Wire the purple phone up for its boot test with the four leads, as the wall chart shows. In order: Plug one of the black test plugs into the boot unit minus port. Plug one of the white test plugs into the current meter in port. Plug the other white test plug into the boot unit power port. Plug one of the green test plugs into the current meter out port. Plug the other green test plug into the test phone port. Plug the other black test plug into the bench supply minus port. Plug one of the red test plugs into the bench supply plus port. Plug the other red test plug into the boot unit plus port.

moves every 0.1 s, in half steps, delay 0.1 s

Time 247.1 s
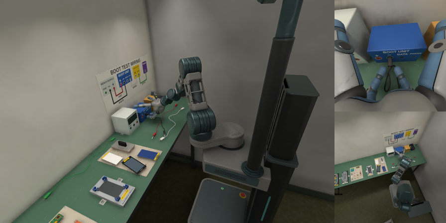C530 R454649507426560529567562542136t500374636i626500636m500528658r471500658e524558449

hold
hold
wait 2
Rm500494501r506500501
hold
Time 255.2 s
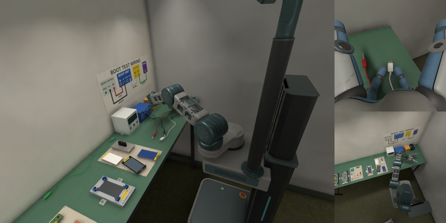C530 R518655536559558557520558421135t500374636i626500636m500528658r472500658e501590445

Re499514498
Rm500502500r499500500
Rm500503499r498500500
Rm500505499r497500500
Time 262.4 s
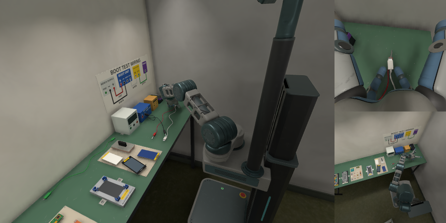C530 R505653547517570569556550434136t500374636i626500636m500529658r471500658e517583441

R499510487e512500500
R500508496494498502500
hold
hold
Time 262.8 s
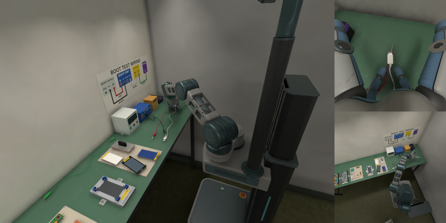C530 R505655546514575565557547433136t500374636i626500636m500529658r471500658e519582441

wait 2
Rm500494501r506500501
hold
Rm500494501r506500501
Rm500494500r507500500
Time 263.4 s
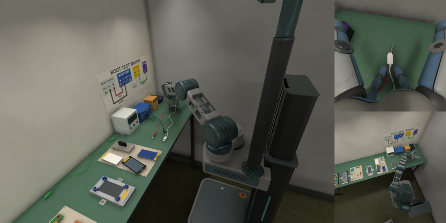C530 R505655546514575565557547433132t500374636i626500636m500525658r475500659e519582441

Rm500493500r508500500
Rm500492499r509500499
Rm500491498r510500497
Rm500490497r511500496
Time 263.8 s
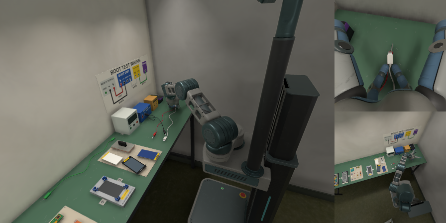C530 R505655546514575565557547433125t500374636i626500636m500518659r483500659e519582441

Rm500490497r510500496
Rm500489496r512500495
hold
hold
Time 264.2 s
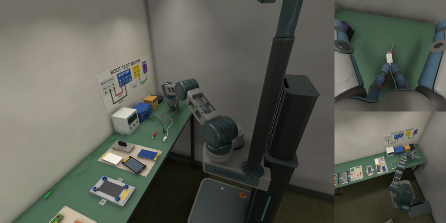C530 R505655546514575565557547433121t500374636i626500636m500513658r487500658e519582441

hold
R500492500
R500486500
R500474500
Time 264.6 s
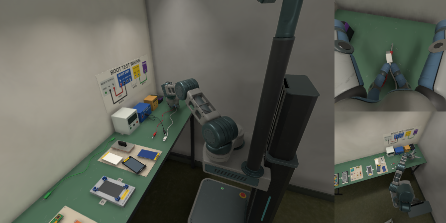C530 R505655546514575565557547433121t500374636i626500636m500513659r487500659e519582441

R500468500
R500474500
R500486500
hold
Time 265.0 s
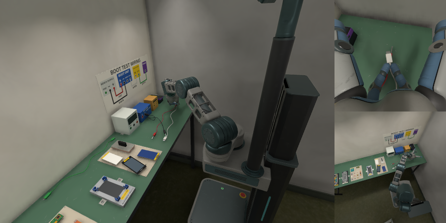C530 R505649545514575565557547433121t500374636i626500636m500513659r487500659e519580440

hold
hold
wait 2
R497496499500494500500
R492492498502488499500
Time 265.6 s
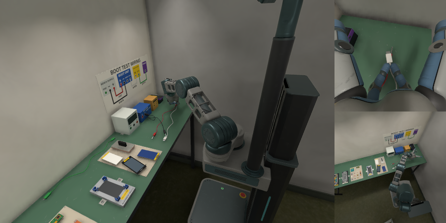C530 R505649546514575565557547433121t500374636i626500636m500513659r487500659e519579440

R484488494501476497500
R477488491499466498500
R473486487499456498500
R469488484501450497500e535468485
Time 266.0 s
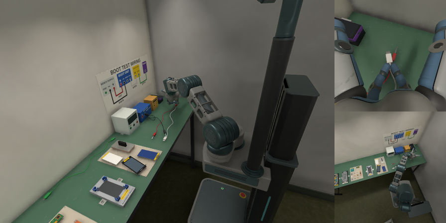C530 R502647544505574567568546443121t500374636i626500636m500513659r487500659e523577438

R467492481501448497500e530464491
R468498483499448498500e525464498
R466500484499448498500e517470508
R463502483501448497500e511476514
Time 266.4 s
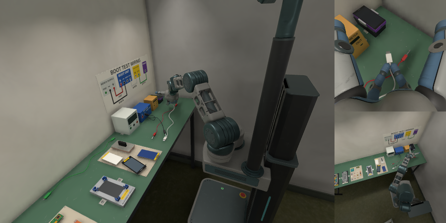C530 R494645541483574565585544471121t500374636i626500636m500513659r487500659e529570436

R460506482501446497500e508484523
R462508484500446500500e511496529
R456514490500448500500
R452516495502452499500
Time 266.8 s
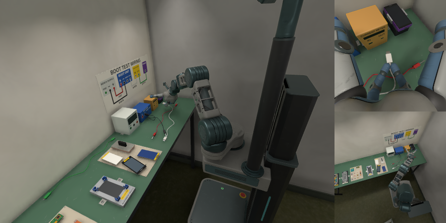C530 R486646537461575554590543506121t500374636i626500636m500513659r487500659e531567440

R450516503502462499500
R459512510500476500500
R473508510
R487504506
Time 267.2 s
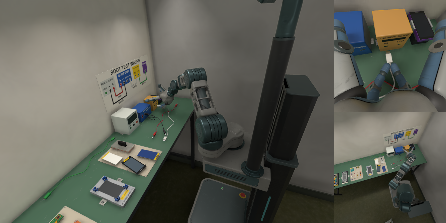C530 R476649537449575543586541530121t500374636i626500636m500513659r487500659e529571448

R497500502
hold
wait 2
R500500500
hold
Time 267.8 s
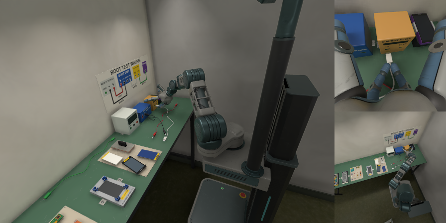C530 R474649537448575542585542531121t500374636i626500636m500513659r487500659e528572449

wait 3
R497498502496498498500
R495498503493498497500
R493498504494500499500
R495498503
R496498500
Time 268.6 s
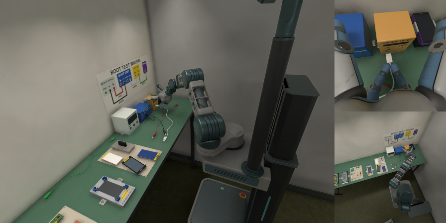C530 R473649538449577539586542530121t500374636i626500636m500513659r487500659e527572451

hold
R498502501
hold
R500504500
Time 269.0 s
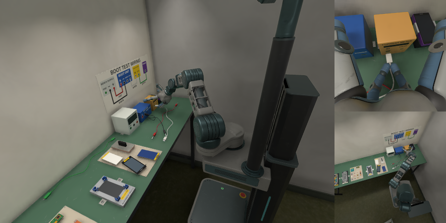C530 R472649538449577539586542530121t500374636i626500636m500513659r487500659e527573451

hold
hold
R498498501
R497498502
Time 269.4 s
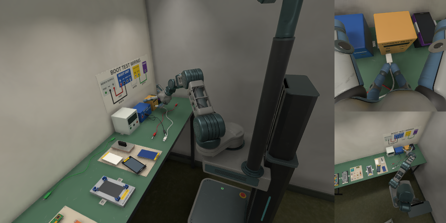C530 R472650538449577539586542530121t500374636i626500636m500513659r487500659e527573451

R497498502500498500500
R495498503500490500500
R492500505500480500500
R491500508500476500500
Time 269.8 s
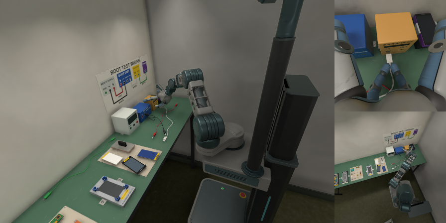C530 R472649538448577537585541533121t500374636i626500636m500513659r487500659e527573452

R488500508501476502500
R487500506501484502500
hold
hold
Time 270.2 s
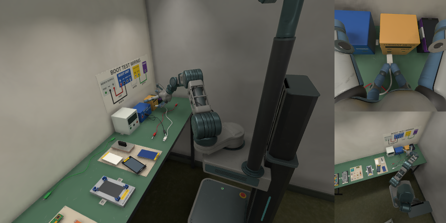C530 R472649539444577530580541544121t500374636i626500636m500513659r486500659e528575458

R483500504
R480500506
R475500506
R473500505
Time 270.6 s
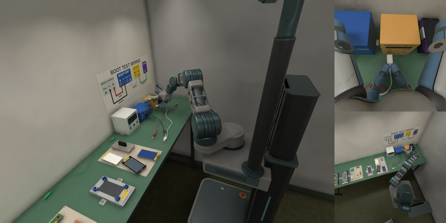C530 R472649539444578529580541543121t500374636i626500636m500513659r486500659e527575458

R469502508
R468502509
R466502510
R466502510
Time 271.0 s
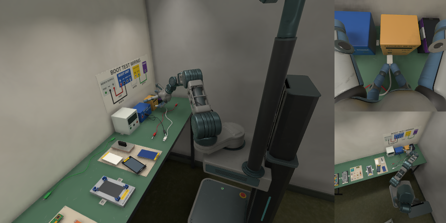C530 R471649539445578529581541543121t500374636i626500636m500513658r485500659e527575458

R465502508
R465504508
hold
hold
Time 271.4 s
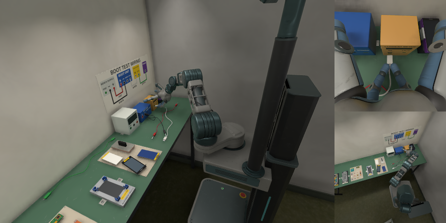C530 R471649539445578529581541543121t500374636i626500636m500513658r485500659e527575458

hold
R474504507
R481504503
R487506501e504512495
R490504499e504510495
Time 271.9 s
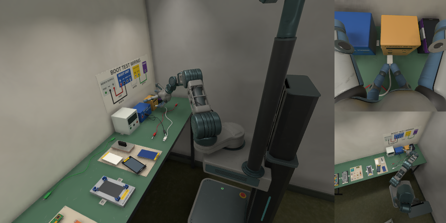C530 R471649539445578529580541543121t500374636i626500636m500513658r485500659e527575458

R492502498
R492502498
hold
hold
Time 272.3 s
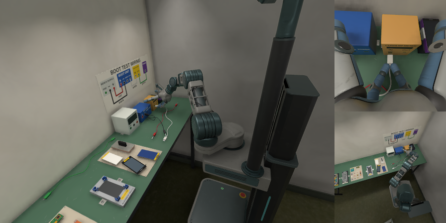C530 R471649538444577530580541544120t500374636i626500636m500513658r486500659e528575457

hold
hold
hold
R497502499500500500500
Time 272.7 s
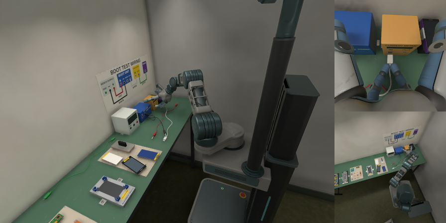C530 R471649538444577530580541544120t500374636i626500636m500513658r486500659e528575457

R503500498
R503500498
R504500500501500502500
R503500501502500506500
R502500499501500509500
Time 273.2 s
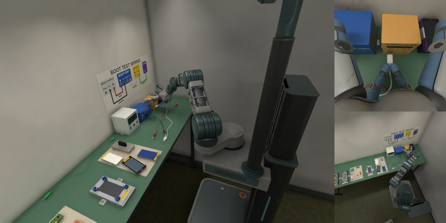C530 R472649538443577530580541544120t500374636i626500636m500513658r486500659e529575456

R504502500501498513500
R504502500500498514500
R506502501500500514500
R504500500500500512500
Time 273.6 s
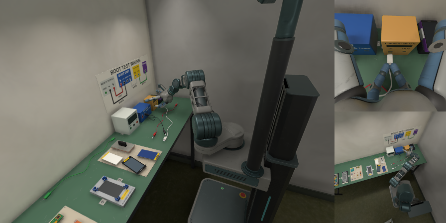C530 R473649538436571530575549545120t500374636i626500636m500513658r486500659e532576458

R504502500501500509500
hold
hold
hold
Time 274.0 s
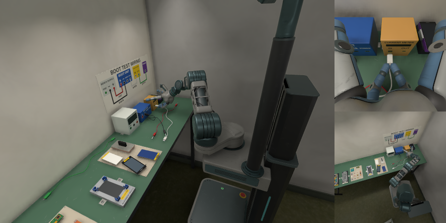C530 R473649538433567531573552545120t500374636i626500636m500513658r486500659e533577459

hold
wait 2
R498496501495502492500
R497494502490504485500
R496494500494504487500
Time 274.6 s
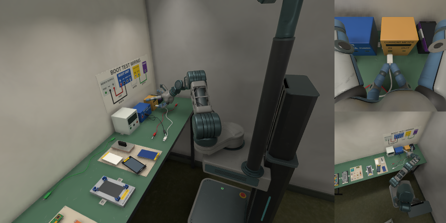C530 R473649538434569530574551544120t500374636i626500636m500513658r486500659e532577459

R496496500
hold
R497502502
hold
